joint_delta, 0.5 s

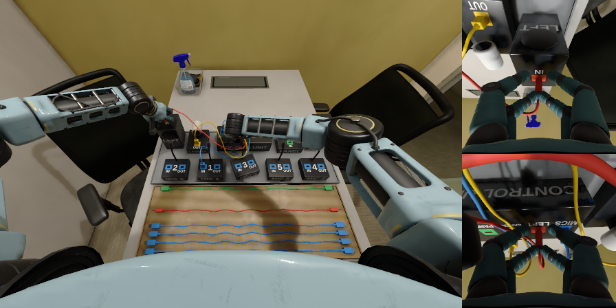R joints 74 10 -104 70 -136 57 172, 607 -12 111, 57 2 -82, 1 100 3, 26, tips 19 -21 131, 19 21 131, -19 9 128, -19 -8 128. L joints 93 49 -114 88 68 -47 -36, 622 282 185, 50 2 -86, -4 100 -1, 26, tips 19 21 131, 19 -21 131, -19 -7 129, -19 6 129. Torso joints 747. Base. Head 0 57. Camera 120 1 684, 54 0 -84, 0 -100 0

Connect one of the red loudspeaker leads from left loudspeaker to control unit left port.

R501502503503510505494500i500500500m500477487r500523487 L503502502502508494493501t500500500i500500500m500522487r500478487 B500500500
